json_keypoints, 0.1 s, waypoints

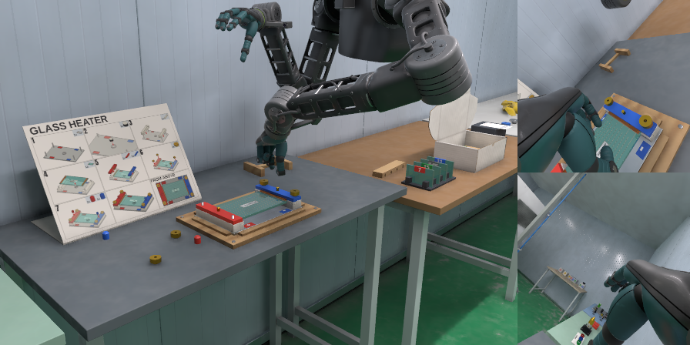R 418 41 448, 46 54 -70, 44 54 71, 96, tips 15 -12 123, 21 106 124, 4 106 125, -13 107 122. L 348 170 128, -1 0 -100, -9 100 0, 20, tips 17 -23 107, 17 -71 108, 6 -44 74, -10 -41 66. Base. Camera 684 1386 546, -22 -92 -31, -97 24 0
{"right": {"points": [363.1, -24.2, 532.8, 392.7, 9.2, 407.2, 444.3, 72.4, 489.7], "thumb": [15.0, -12.0, 123.1], "index": [21.1, 105.7, 124.2], "middle": [4.0, 106.3, 125.3], "ring": [-12.5, 106.7, 121.6]}, "left": {"points": [349.0, 169.8, 247.8, 345.9, 189.3, 127.8, 349.5, 149.7, 127.8], "thumb": [17.1, -22.7, 106.6], "index": [16.6, -71.5, 108.2], "middle": [6.5, -43.5, 74.0], "ring": [-9.8, -40.5, 65.7]}, "base": [0.0, 0.0, 0.000]}

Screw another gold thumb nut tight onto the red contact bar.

{"right": {"points": [363.6, -23.2, 534.1, 393.8, 9.8, 408.5, 445.5, 72.8, 491.2]}, "left": {"points": [350.2, 170.6, 248.2, 347.1, 190.3, 128.2, 350.8, 150.4, 128.3], "thumb": [17.0, -22.8, 106.7], "index": [16.5, -71.8, 108.1], "middle": [6.5, -44.3, 72.7], "ring": [-9.8, -40.5, 65.8]}, "base": [70.7, 42.1, -0.002]}
